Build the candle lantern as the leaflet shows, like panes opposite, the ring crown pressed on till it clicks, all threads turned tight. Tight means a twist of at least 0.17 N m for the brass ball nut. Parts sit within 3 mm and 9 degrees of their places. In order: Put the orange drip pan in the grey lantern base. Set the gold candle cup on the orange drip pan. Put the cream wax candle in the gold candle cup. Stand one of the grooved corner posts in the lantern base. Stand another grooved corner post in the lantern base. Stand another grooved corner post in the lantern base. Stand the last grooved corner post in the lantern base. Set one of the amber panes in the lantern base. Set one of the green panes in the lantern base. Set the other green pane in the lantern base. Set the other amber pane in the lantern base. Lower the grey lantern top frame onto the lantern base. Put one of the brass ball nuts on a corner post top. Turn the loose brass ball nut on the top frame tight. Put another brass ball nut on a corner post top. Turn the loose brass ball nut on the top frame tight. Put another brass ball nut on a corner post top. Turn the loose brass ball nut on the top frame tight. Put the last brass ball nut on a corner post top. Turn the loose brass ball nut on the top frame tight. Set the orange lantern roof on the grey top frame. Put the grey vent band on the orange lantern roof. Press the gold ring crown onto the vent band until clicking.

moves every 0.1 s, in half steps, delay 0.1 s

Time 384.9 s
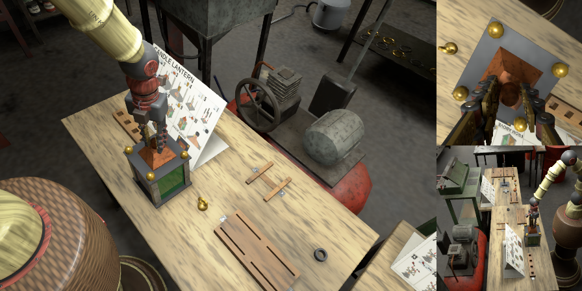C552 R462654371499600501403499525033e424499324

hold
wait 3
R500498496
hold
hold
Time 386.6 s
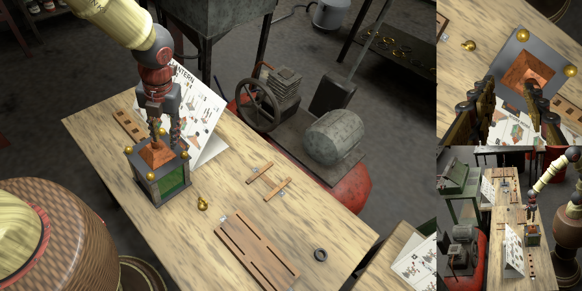C552 R476643364499600502401498514047e426496316

R604534451498470499500
R599540451499468497500
R596542452499468497500
R595546451499468497500
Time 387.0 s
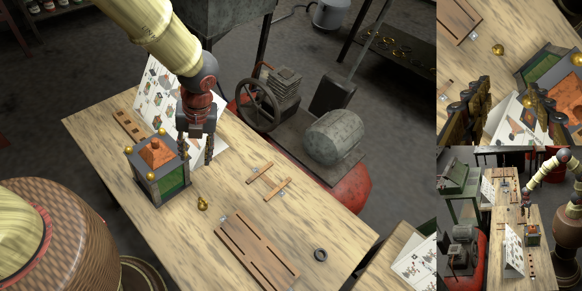C552 R497651355498600501400498493051e441502318

R596546452499466497500
R597546455499464497500
R597546455500462496500
R597546455500462496500
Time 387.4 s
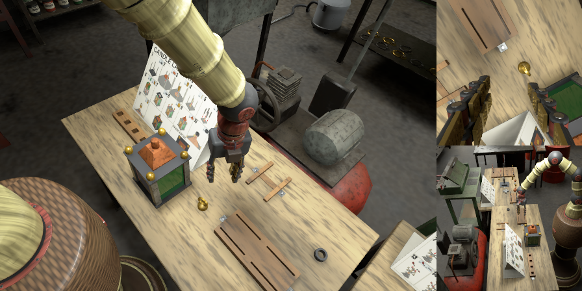C552 R517661346498600501405498469051e456511317

R595544454499462497500
R597544455499462497500
R597546455501462498500
R594546456502462496500
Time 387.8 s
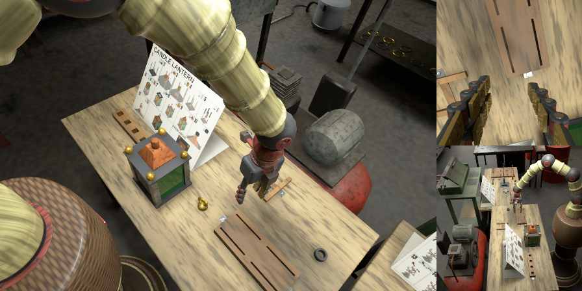C552 R537670336497600500417498445051e472522315

R594546456500462496500
R594546456500464496500
R594546456499464497500
R597544455499466497500
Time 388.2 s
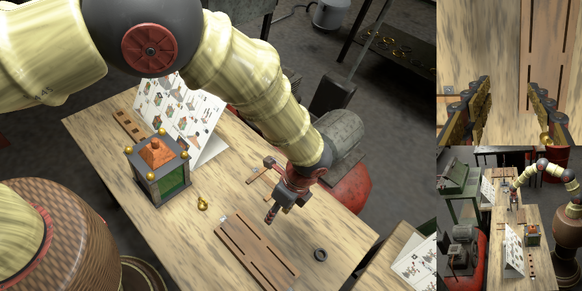C552 R556680327498600500433499426051e485536311

R596544457500468496500
R597546455500470496500
R594546456500472496500
R594544457499476497500
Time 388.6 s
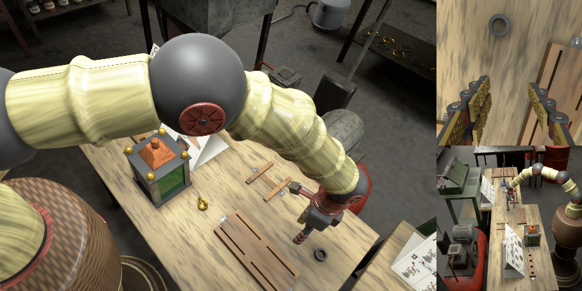C552 R576689318499600500450499413051e497552306

R588542459499480497500
R573534466499484497500
R550524475500490496500
R525510488
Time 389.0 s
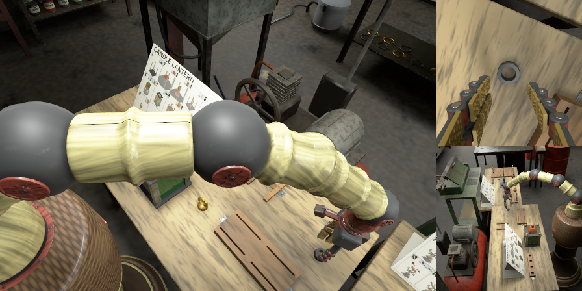C552 R592697311499600500460499408051e504569302

R506502497499498497500
hold
hold
hold
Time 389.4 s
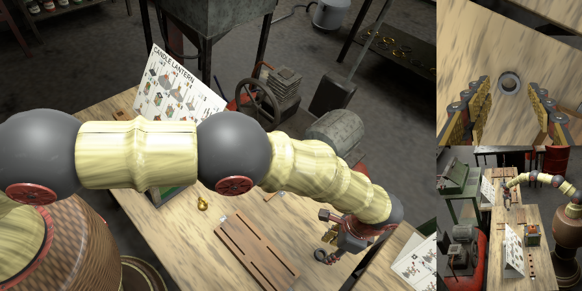C552 R593697310500600499461499408051e505570302

hold
R496496500
R495494502
hold
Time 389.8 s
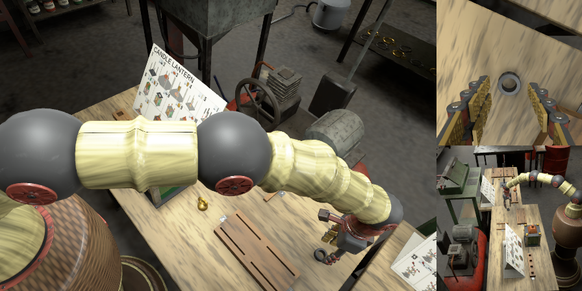C552 R593697311500600499461499408051e505570302

R496494503
hold
hold
hold
R494520499501490498500
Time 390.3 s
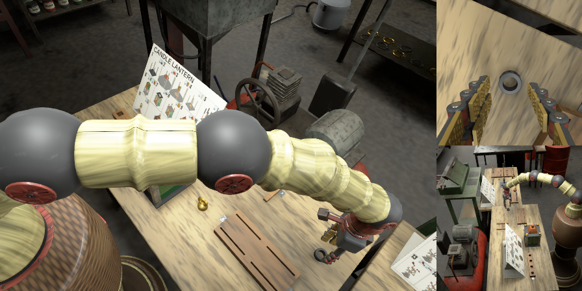C552 R593697311500600499461499408051e504570302

R492544498501482498500
R490554497502486501500
R496542500500494500500
R497522501
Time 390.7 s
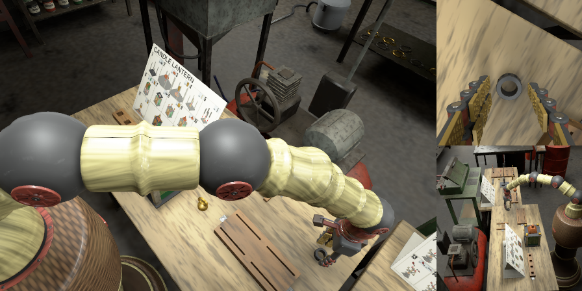C552 R592706311499600500469500405051e506577302

hold
hold
R495494497500500500481
R496496498
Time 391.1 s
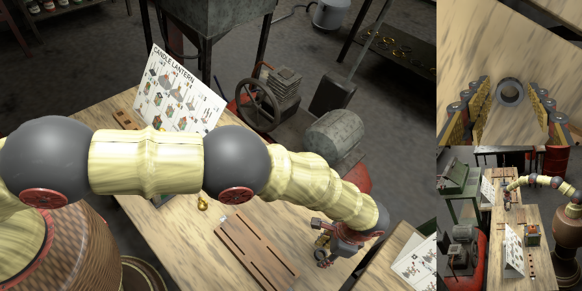C552 R592708311500600500469500405051e506577302

R498498499
hold
hold
hold
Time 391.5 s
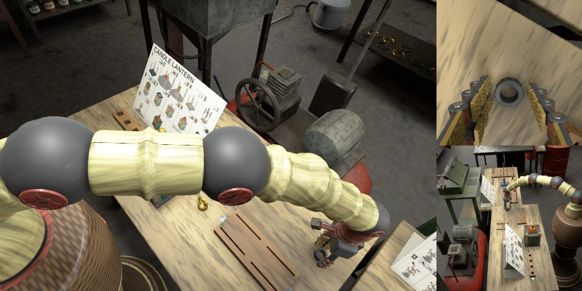C552 R592708311500600500469500405042e506578302

hold
R496494500500500500494
hold
hold
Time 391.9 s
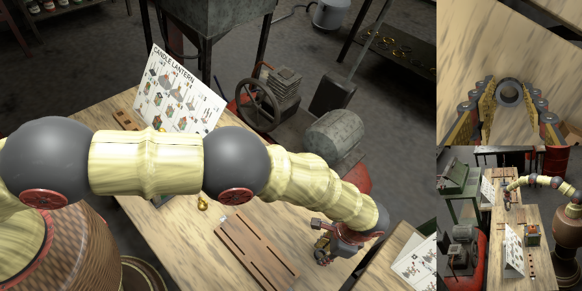C552 R592708311500600500469499405036e506578302

hold
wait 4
R493472501
R484450505
R459430517501498498500
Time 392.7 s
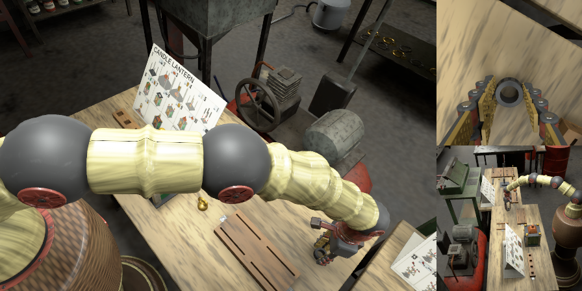C552 R591704311500600500469500405036e505573302

R427430529500494500500
R410434540500492500500
R404440543499492502500
R401446544501492503500
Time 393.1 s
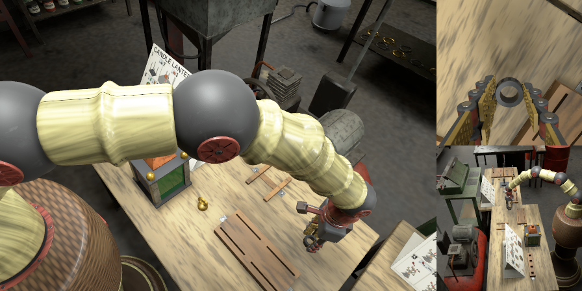C552 R575692319501600500474500404036e496552306

R401446544501490503500
R401446544501490503500
R399448543499488502500
R399448543499488502500
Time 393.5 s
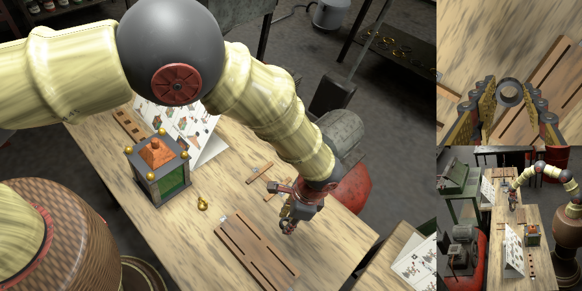C552 R556681328501600500481500402036e484536311

R399446543501488503500
R401446544501488503500
R401446544501486503500
R400448546499486502500
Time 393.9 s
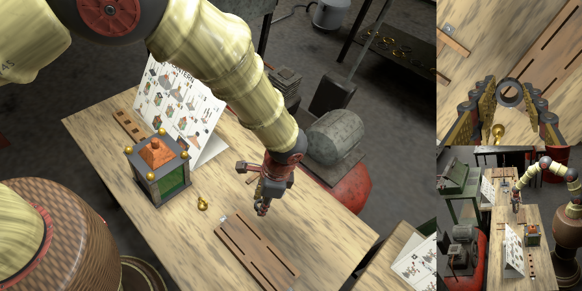C552 R536671337501600500490500401036e470522315

R401446544499486502500
R401448544501486503500
R401448544501486503500
R401448544501486503500
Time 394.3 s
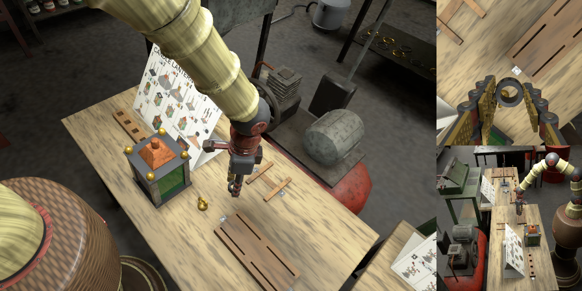C552 R516661346501600500500500400036e455511318

R401446544501486503500
R401446544501488503500
R401446544499488502500
R400448546499488502500
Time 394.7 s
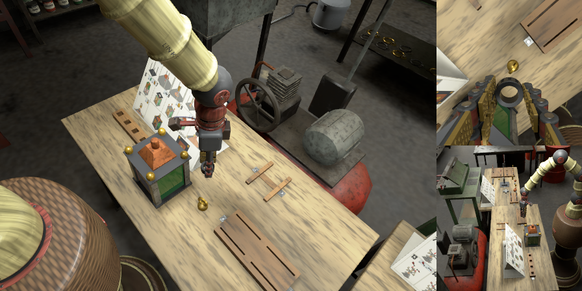C552 R496651355501600500508500400036e439502318

R402448547502488501500
R401450544502490501500
R401456544501490503500
R400470546501490503500
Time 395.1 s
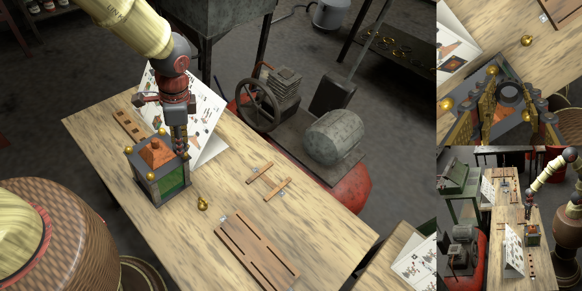C552 R476642364502600500516500401036e423496315

R404486543501492503500
R430510533
R461526518501498503500
R485522506
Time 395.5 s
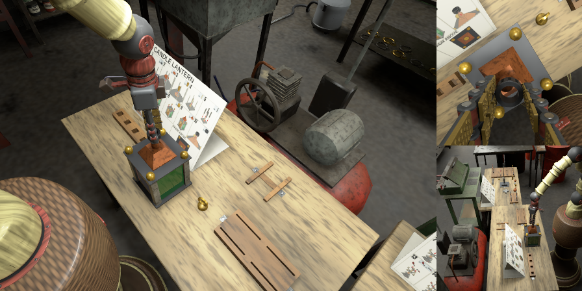C552 R461643371501600500520499402036e418495317

R500506500
hold
hold
hold
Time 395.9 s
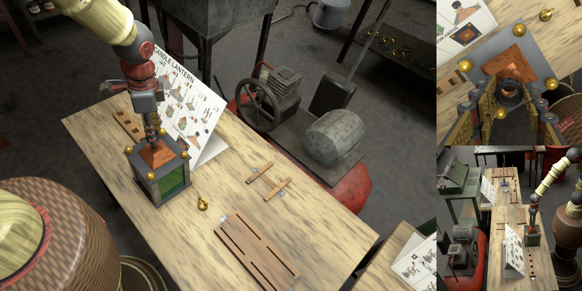C552 R461645371501600500520500402036e419496317

hold
R501498498
R504500497
R504500497
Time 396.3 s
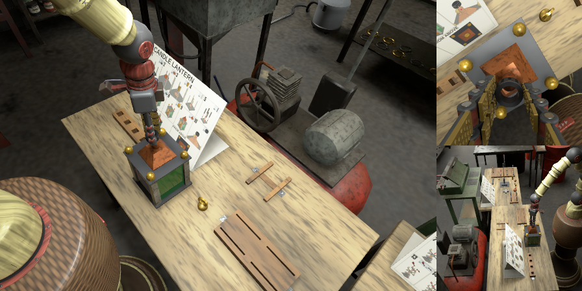C552 R461645372501600500520500402036e419496318

hold
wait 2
R502500496
R504504497
R504508497
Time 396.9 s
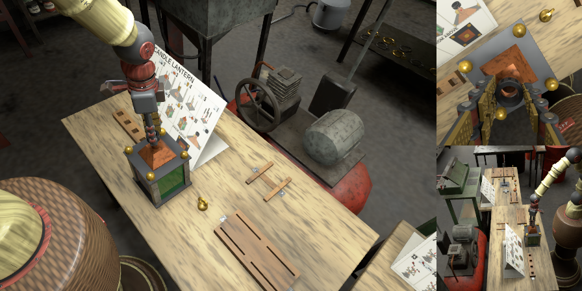C552 R462646371501600500520500402036e420496318

R501508498
R501508498
R499508497
R500508496
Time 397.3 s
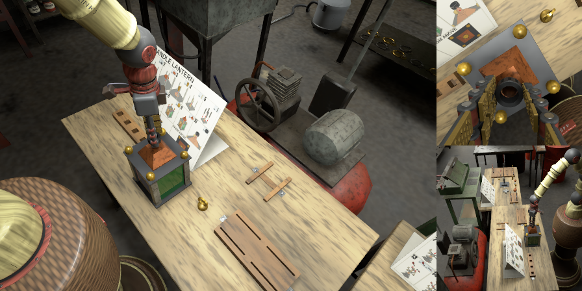C552 R462648372501600500520500402036e421497320

R500508496
R501508498
R501508498
R499508497
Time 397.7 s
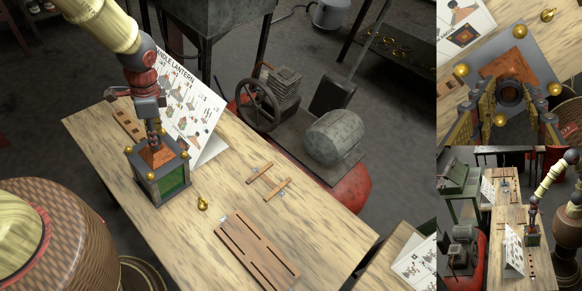C552 R462650372501600500520500402036e422498321

R499508497
R499508497
R500508496
R500508496
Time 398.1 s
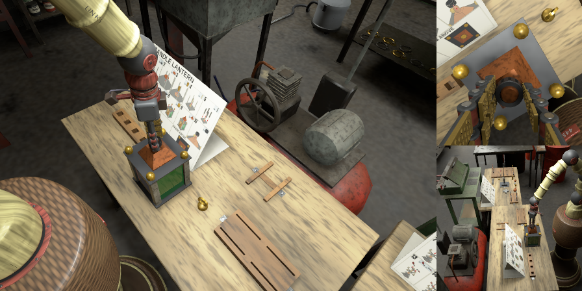C552 R462653372501600500520500402036e423499323

R499508497
R501506498
hold
hold
